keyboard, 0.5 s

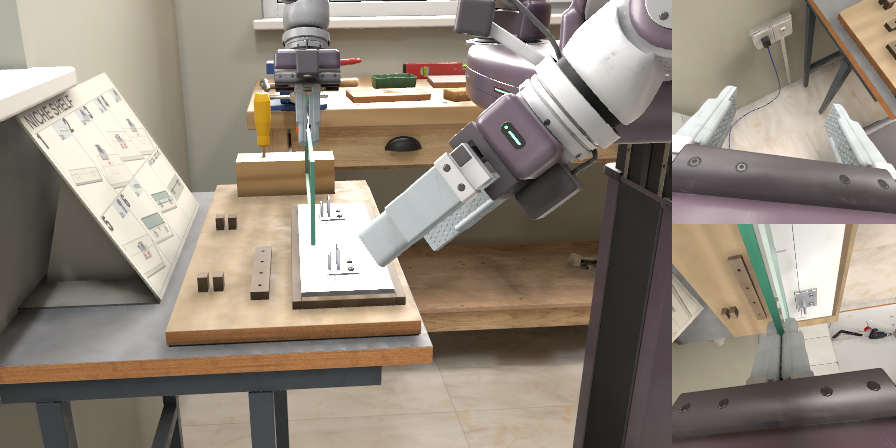R -43 208 949, 2 91 -42, 100 1 7, 6. L 54 174 456, -69 69 19, 47 24 85, 94. Base. Camera 1190, 0 34 94, 100 1 0

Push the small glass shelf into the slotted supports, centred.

R> d23 f12 w2 x6 L> a1
